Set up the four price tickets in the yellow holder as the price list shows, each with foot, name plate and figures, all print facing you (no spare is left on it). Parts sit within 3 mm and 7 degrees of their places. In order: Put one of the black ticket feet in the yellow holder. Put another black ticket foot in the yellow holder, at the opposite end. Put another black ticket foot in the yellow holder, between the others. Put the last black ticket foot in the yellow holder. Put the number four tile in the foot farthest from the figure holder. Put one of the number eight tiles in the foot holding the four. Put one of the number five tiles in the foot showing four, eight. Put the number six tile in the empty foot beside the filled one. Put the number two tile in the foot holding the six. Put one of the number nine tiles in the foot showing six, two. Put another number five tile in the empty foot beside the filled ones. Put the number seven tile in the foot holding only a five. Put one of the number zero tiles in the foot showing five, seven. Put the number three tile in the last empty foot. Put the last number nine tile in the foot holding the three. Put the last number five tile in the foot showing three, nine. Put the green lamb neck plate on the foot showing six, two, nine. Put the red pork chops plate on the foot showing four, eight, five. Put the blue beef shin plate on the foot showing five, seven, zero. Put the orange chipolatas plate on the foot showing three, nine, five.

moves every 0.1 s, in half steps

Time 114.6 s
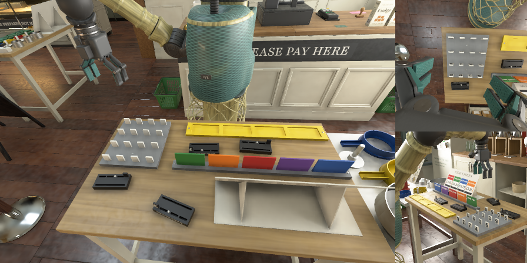C543 R418571403500600499593500464112e371503513

hold
R502494499
R500480500e500482500
R501462502e500464500
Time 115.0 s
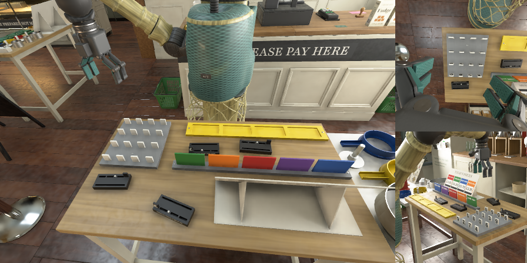C543 R418568403500600499593500464112e372502513

R503452501e501454502
R503450501e503456501
R500454500e503458501
R500462500e499460498
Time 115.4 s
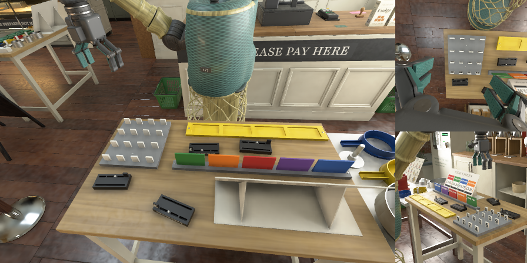C543 R418558403500600499593500464112e372492514

R502478499e495468496
hold
hold
hold
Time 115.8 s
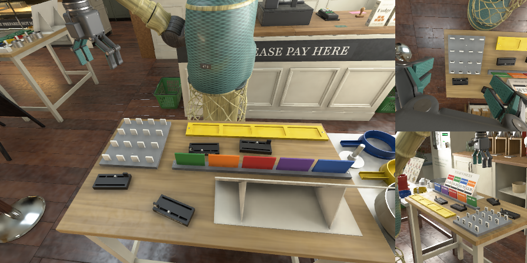C543 R418557403500600500593500464112e371488513

hold
hold
B496500497
B484500490
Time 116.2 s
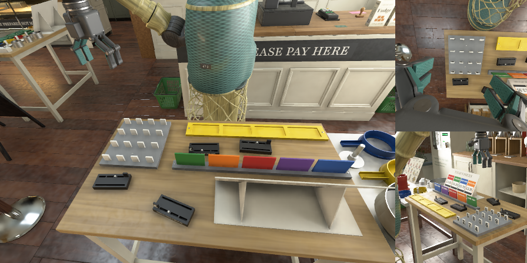C543 R417557404500600500593500464112e372488514

B469501480
R504492512 B457501471
B450501468
R500500500 B449502467
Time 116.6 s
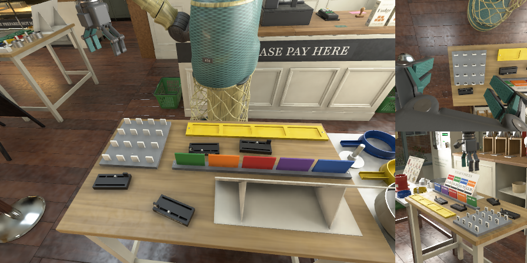C543 R414556432500600499590500456112e377488541

B454501470
B465501479
B481500489
R502504490 B494500502
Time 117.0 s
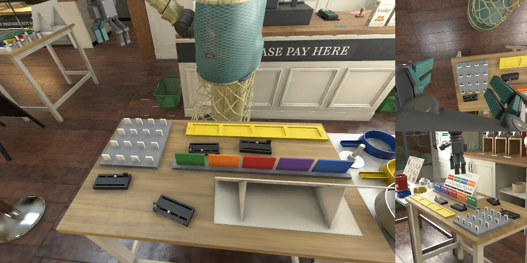C543 R414556450500600499587499451112e383488565

B499500516
B500500530
R505496502 B501500544
R505498497 B501500556
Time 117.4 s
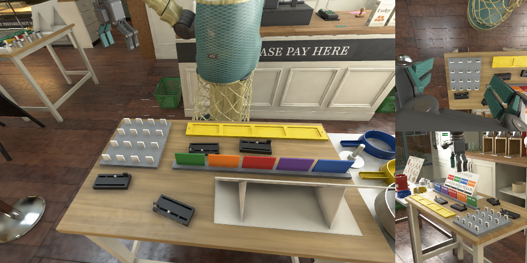C543 R426556437500600499592499460112e384488552

B500500565
R503500496 B500500571
B501500574
B501500574
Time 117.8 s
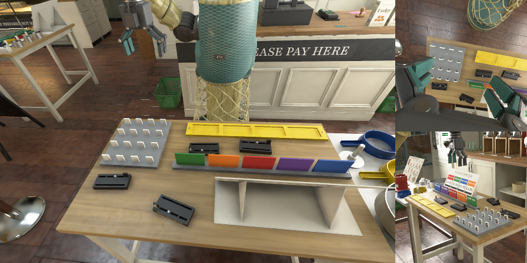C543 R456556416500600499598500481112e390488520

B500500570
B500500562
B500500552
R499498503 B500500541
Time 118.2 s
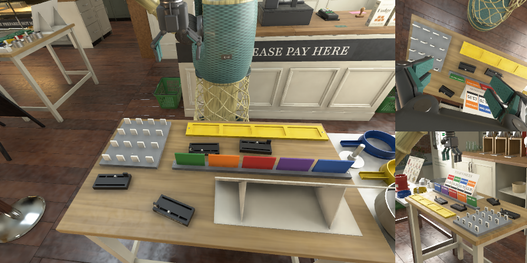C543 R484556404500600500600500498112e401488494

B500500527
B500500512
R496498505
hold
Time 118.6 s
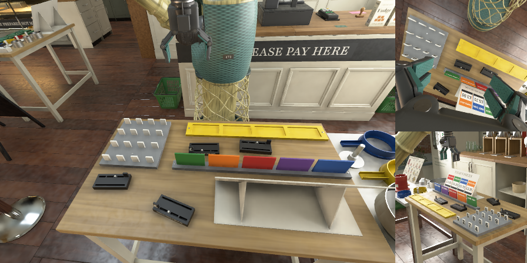C543 R488556403500600499600500502112e404488487

R500500500
hold
hold
hold
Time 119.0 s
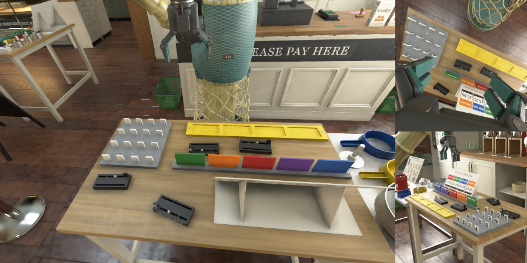C543 R488556403500600500600500502112e404488487

R494498497500504500500
R485500490500510500462
R473512478500518500500
R458528468500526500500
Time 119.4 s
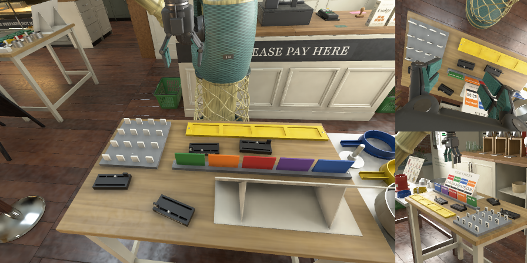C543 R484558399500600500600500492076e404488488

R447540460500534500500e489516492
R441546456500538500500e488518490
R441552456498538501500e490518489
R441554456498538501500e491518487
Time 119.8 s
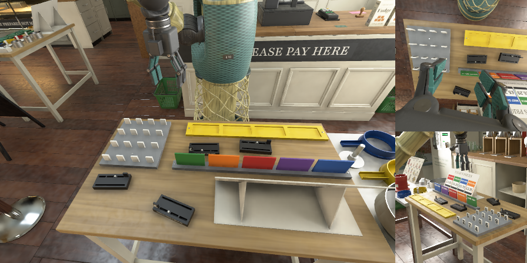C543 R471569390501600500593499464074e401492486

R441554456499538503500e494516485
R440554455498538501500
R441556456498536501500
R441556456498536501500
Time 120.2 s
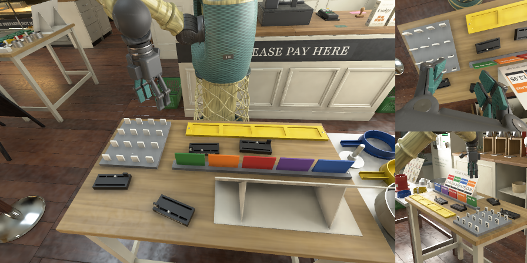C543 R458581380500600500580500440074e400496482

R444558457499538503500e499522476
R443558456501538502500
R440558455498538501500
R441560456498538501500
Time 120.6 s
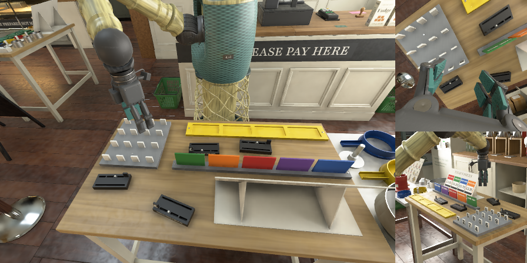C543 R445594370500600500559500419074e400500477

R442560458498538501500e500526470
R443562456498538501500e499530469
R441564456498538501500e503532467
R441564456498538501500e506534465
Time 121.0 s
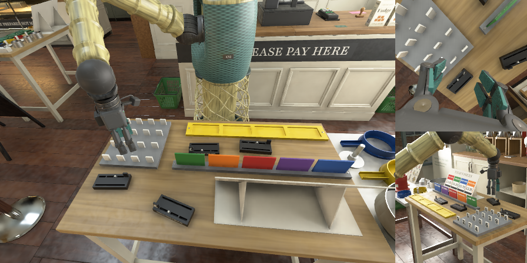C543 R432607361500600500534500406074e401507469

R443564456498536501500e507536462
R443564456498536501500e509538461
R446564458498534501500e508538464
R454560463498532501500e506540465
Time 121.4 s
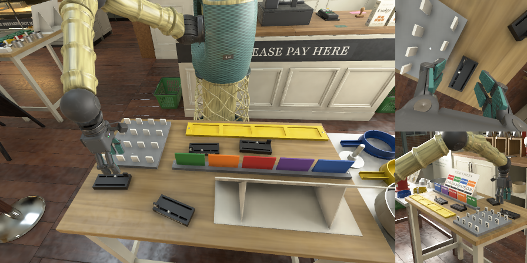C543 R420621351500600500508500400074e403515461

R462552470498526501500
R471544479498520501500
R485532488498512501500
R495520496
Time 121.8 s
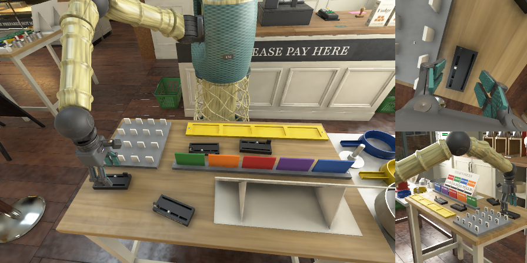C543 R414630347500600500495500400074e404522456

R502510499
hold
hold
R500498500
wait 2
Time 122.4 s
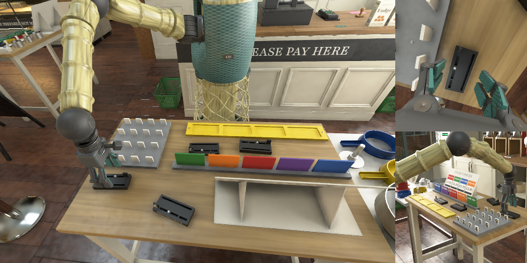C543 R414631347500600500495500400074e404522455

hold
hold
R503498501
R504498500
hold
R503498501
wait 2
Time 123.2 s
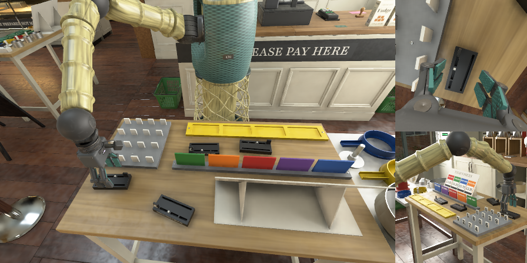C543 R415631347500600500495500400074e404522455

R501508502
R501518502
R501528502
R501534502e496518493
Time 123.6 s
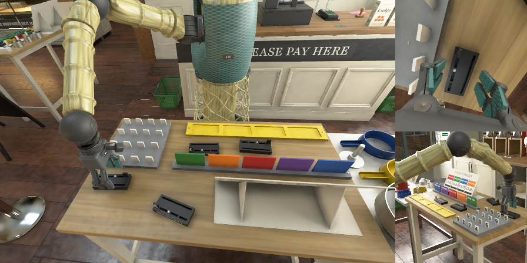C543 R415635347500600500495500400074e405523454

R501532502e496520493
R501526502e499514494
R503514501e500508496
R503508501
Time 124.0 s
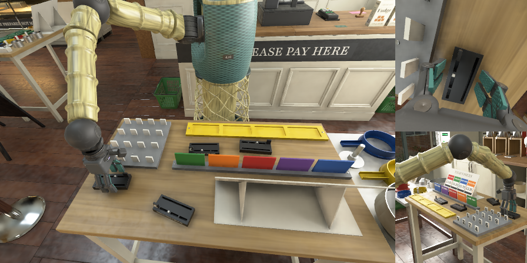C543 R415640347500600500495500400074e404527453

hold
hold
R501498502500500500471
hold
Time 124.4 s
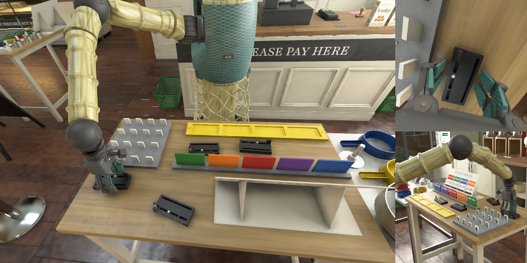C543 R415641347500600500495500400073e404527453

hold
hold
hold
hold
R502486499
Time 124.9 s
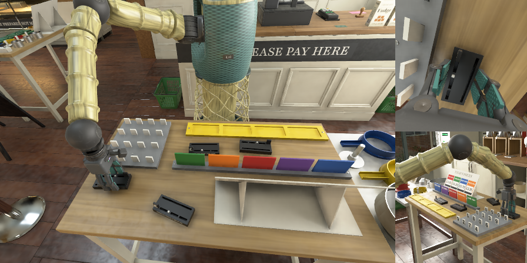C543 R415641348500600500495500400055e404527453

R505468502
R524444517
R547428534e500442534
R572434555499502503500e503434539
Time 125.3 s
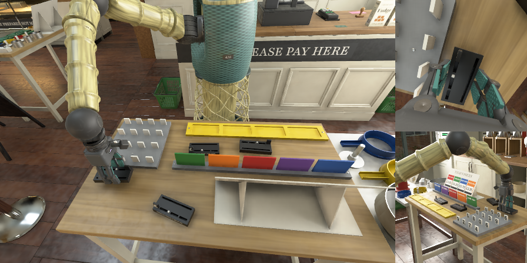C543 R419631351500600499495499400055e404519457

R591452570e510432540
R601470576500502500500e516436535
R605480576500502500500e522440529
R605488580500502500500e529446521
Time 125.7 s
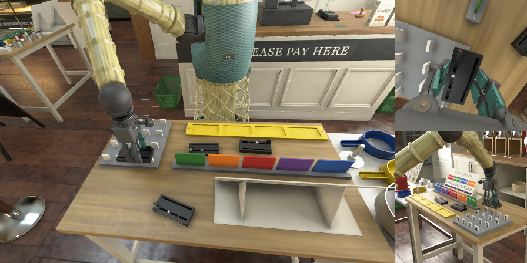C543 R440624366498600498494498400055e407505465

R605494580500502500500e533450516
R607498579500502500500e540452511
R606504578500502500500e548454504
R606508578500502500500e555456501
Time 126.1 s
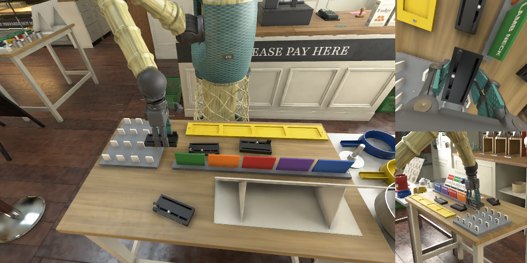C543 R463624383498600497492497400055e416493468

R604510578500502500500e562458497
R604514578500502500500e569460493
R603518577500502500500e576464490
R596520571500502500500e578470486
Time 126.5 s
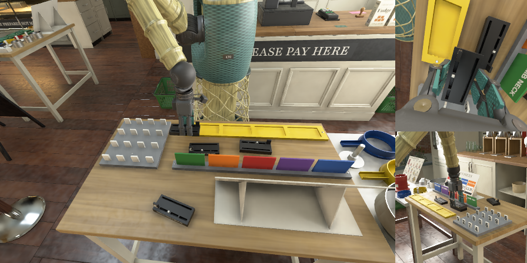C543 R485627400497600496490496401055e432484466

R585522564500502500500e576476485
R569524550e566484483
R551524537e555492485
R529522521e534500487
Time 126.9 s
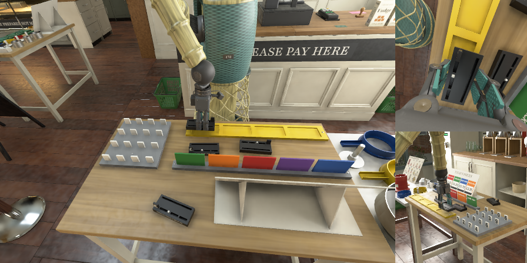C543 R500632411496600496489495401055e448480463

R511518508e516506487
R503510501e504506491
R502504499e503502496
Re502500499
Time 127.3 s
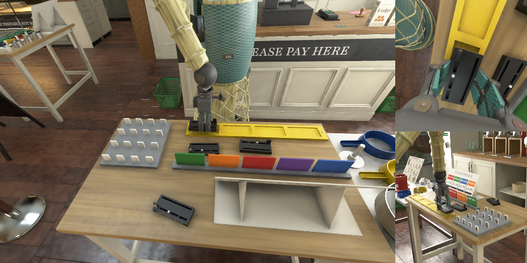C543 R501635412497600496489496401055e450481461

R501498502498502501500
R498498501
hold
hold
hold
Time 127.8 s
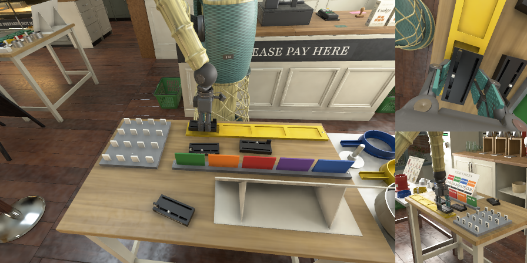C543 R501635412497600495489495401055e451480462

R500500500
hold
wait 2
R503500501500498500500
R507504501
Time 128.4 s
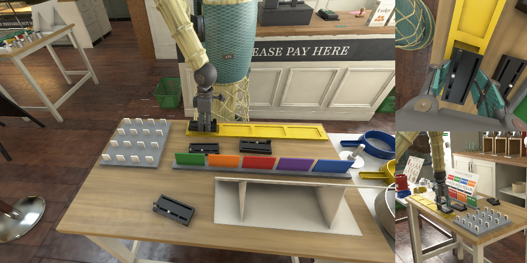C543 R501636412497600495489495401055e451481461

R510506502
R510504502
R505506502
R503508501e513502495
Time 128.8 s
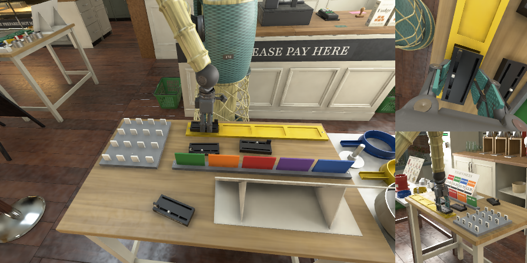C543 R503637413497600495490495401055e453481460

R500510500e520498496
R500508500e523496497
R500498500e495502498
Re484506499
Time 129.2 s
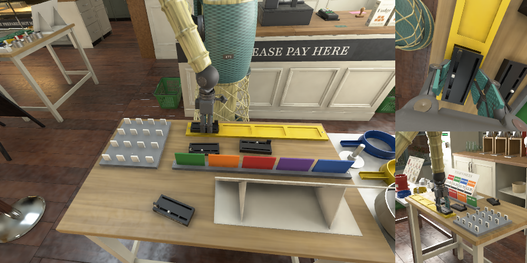C543 R503638413497600495489495401055e455481460

hold
hold
hold
hold
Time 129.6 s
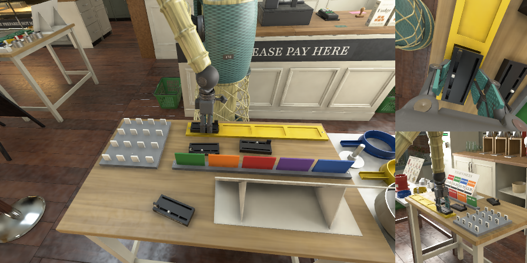C543 R503638412497600495490495401055e454481460

R507500505e514496502
R514500509502498499500e526492502
R511502508504500498500e514498497
R504504503507500496500e489508492
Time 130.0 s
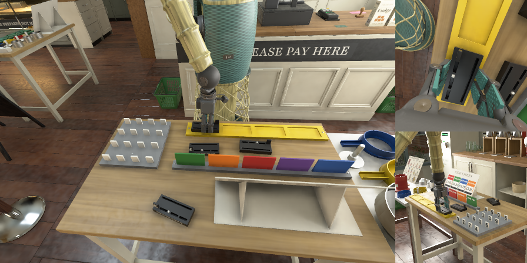C543 R504638413497600496489496401055e458480460

R500506500e472516490
R497506499504498495500e473516492
Re485510497
R500498500502500499500
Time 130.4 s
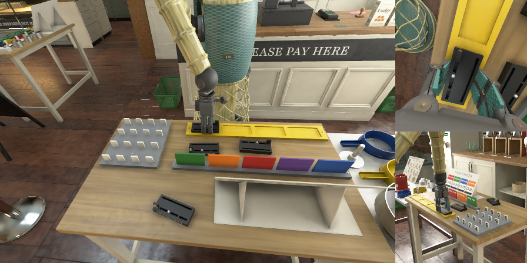C543 R504639413500600500490500401055e454483458

R500498500
hold
hold
hold
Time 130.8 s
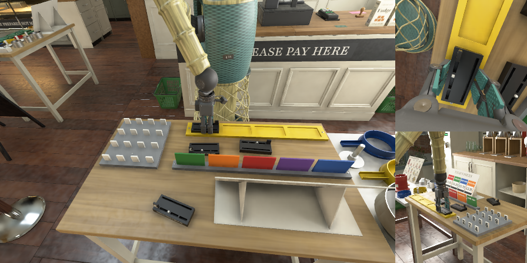C543 R504639413500600500489500401055e453483458

R500500500500500500513
hold
hold
hold
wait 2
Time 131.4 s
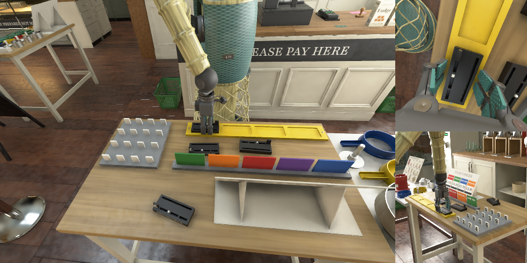C543 R503639413500600500489500401068e453483458

R501486502
R502468499500500500505
R501450488
R498442474500498500500e467488527
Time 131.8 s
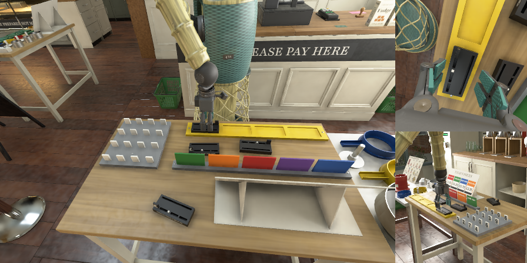C543 R504631411500600500490500401073e451480462

R495452444e464508505
R493468413500496500500e470528482
R492488398500494500500e481540465
R491502401e491544457
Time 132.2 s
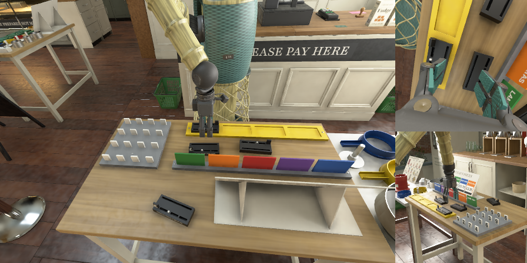C543 R502626393500600500493500400074e444485460

R493514418498496501500e501542459
R496524441498496501500e506536463
R499526469
R499520489
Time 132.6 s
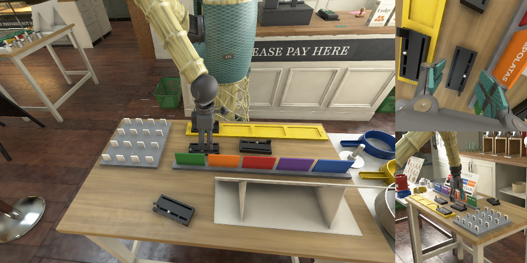C543 R501630382500600500495500400074e444493452

R500512500
hold
hold
hold
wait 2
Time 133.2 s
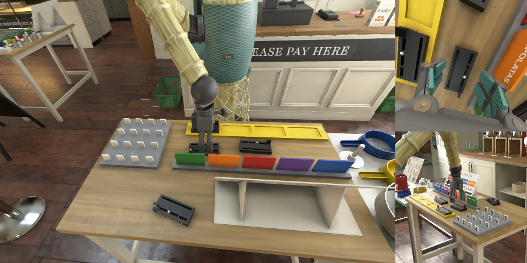C543 R501631382500600500495500400074e445493451

R501508502
R502518504500502500500
R502528504
R501534502e506516486
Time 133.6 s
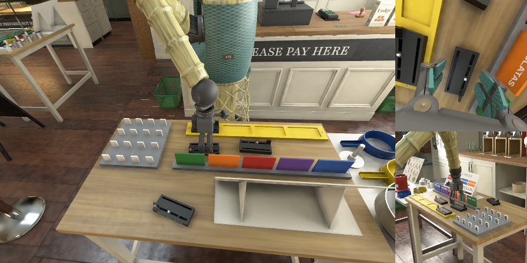C543 R501635382500600500494500400073e446494450

R501532502e503518485
R501526502
R503516501
R502508499
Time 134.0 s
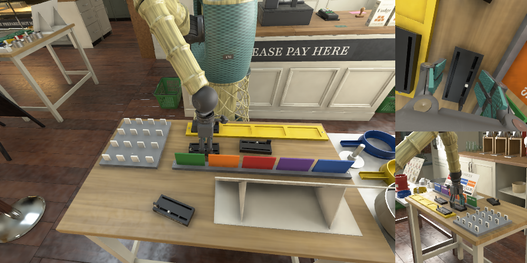C543 R501640383500600500494500400074e448497447

hold
hold
R501500502500500500471
hold
